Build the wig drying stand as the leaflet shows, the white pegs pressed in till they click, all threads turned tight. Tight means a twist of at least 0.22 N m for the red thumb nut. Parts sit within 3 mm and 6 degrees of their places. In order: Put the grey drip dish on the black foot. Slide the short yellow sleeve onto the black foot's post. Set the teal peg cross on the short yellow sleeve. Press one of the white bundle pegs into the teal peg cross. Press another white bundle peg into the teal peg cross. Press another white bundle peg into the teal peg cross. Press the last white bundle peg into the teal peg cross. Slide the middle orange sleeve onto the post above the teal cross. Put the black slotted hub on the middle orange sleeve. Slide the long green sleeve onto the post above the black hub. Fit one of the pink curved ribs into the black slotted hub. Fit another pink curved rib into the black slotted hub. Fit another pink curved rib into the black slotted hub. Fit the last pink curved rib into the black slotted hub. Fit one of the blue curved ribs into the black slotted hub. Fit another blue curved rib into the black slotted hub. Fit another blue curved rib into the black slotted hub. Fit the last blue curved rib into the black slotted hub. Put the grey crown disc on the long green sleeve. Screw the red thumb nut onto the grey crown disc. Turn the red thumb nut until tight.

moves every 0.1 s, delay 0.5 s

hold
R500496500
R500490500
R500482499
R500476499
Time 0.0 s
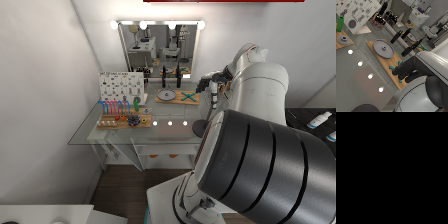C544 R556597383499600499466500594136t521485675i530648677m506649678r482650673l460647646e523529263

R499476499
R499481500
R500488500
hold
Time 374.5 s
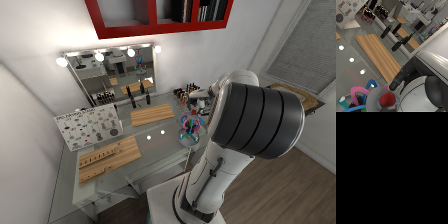C544 R545630390501600501422500563023t522536676i522597677m509562604r486557593l470556584e534530285

hold
Rt501502500i500497500
R501499498500502500500t501507499i500493499m500500499r500500499l500500499
R501498498t500504500i499496500m500500501r499500500l501500500
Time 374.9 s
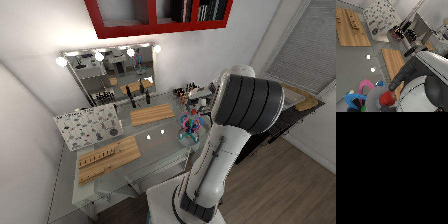C544 R545630390500600501407500536025t521534677i521599678m509562605r486557593l470556584e537532292

R501498498500501500500t500505500i500494500m500500501
Rt500503500i500496500r500500501l500500501
Rt500504500i500494500
Rt500504500i500499500
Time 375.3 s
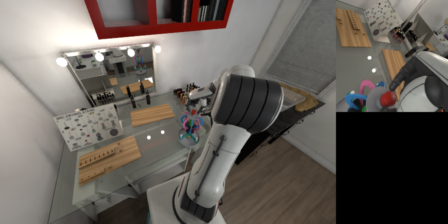C544 R545630390500600500407500537024t521535677i522598678m509562605r486557594l470556585e537532292

Rt500504500
Rt500502499i501494498m500500499r500500499l501500499
Rt500507498i501487497m500500496r500500496l501500497
Rt501512496i502482495m500499495l501500496
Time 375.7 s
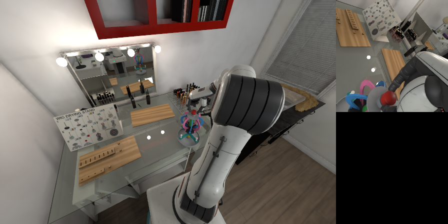C544 R545630390500600500408500538016t522541677i522593678m509562606r486557594l470556585e537532292

Rt501514496m500500495r500500496l501501496
Rm500500495r500500496l501501496
R500501499m500500495r500500496l501501496
R500502499500502500500m500500496r500501496
R500501499500508500500m500500496r500501496l500501497
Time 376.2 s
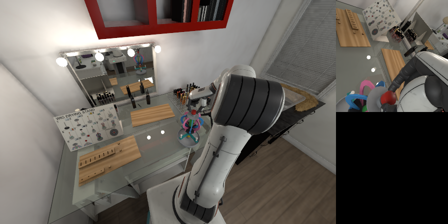C544 R545630390500600500408500538012t522543676i521591678m509562602r486557591l470556582e537532292

R500501499500516500500m500500496r499501496l500501497
R500501499500524500500m500500496r499501496l500501497
R500501499500529500500m500500496r499501497l500501497
R500501499501531500500
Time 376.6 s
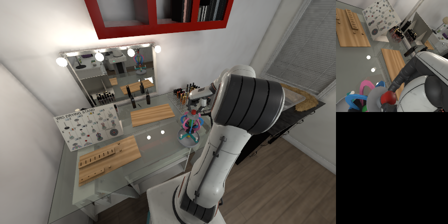C544 R545630390500600500408500539012t522543676i521590678m510562597r486557586l471557578e537532292

R500501499501531499500m499502498r500502498l500501498
R500501499501531499500
R500501499501530499500
R500501499502528500500
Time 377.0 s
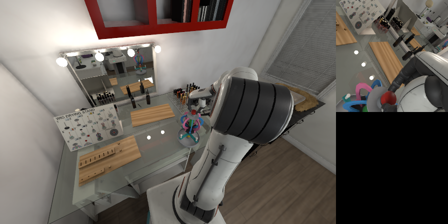C544 R545630390500600499426500567012t521543676i521590678m510562592r486558582l470558574e533530283

R500501499501525499500
R500501499500522499500
R500501499501519499500
R500501499501518499500
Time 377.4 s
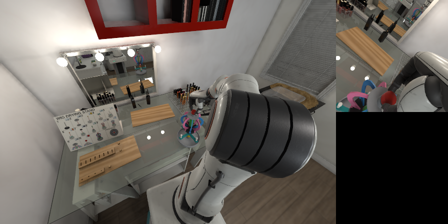C544 R545630390500600499464501593013t521543676i521590678m509564590r486560580l469559572e528529271

R500501499500518500500
R500501500500518500500
R500501500500518499500
R500500499500517499500
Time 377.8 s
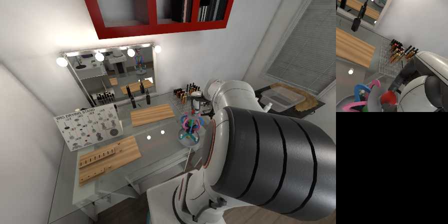C544 R545630390500600500498500600013t521543676i521590678m509564590r486560580l469559572e525529263

R500500499500519499500
R500501500500521500500
R500500500500522500500t503513497m500500499r499501499
R500500500500525500500
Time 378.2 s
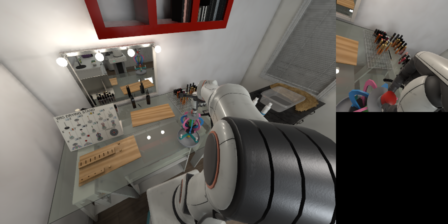C544 R545630390500600500525500597013t521543676i521590678m509564590r486560580l469559572e526529261

R500500500500529499500
R500500500500531499500
R500500500500531500500
R500500500499531500500
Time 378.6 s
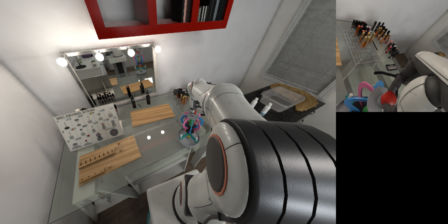C544 R545630390499600500553500585013t521543676i521590678m509564589r486560580l469559572e527529262

R500500501499531500500
R500500501499531501500
R500500500499531501500
R500500500499531500500t504515496i502486496
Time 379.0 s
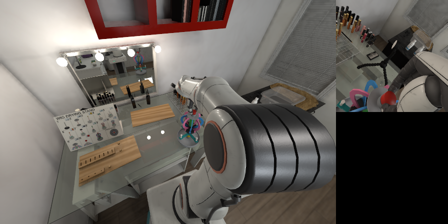C544 R545630390500600501585499552013t521542676i522590678m509564589r485561579l469559572e527529271

R500500500499531500500
R500500500499531501500
R500500500500531501500
R500500500500531501500
